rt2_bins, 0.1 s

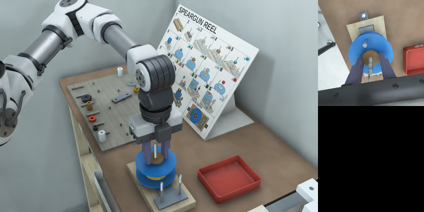R 535 -197 959, 0 -1 -100, 98 -21 0, 34. Base. Camera 191 -638 1503, 51 64 -58, 78 -62 0

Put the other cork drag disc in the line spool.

0 128 128 128 128 128 128 140 128 128 128
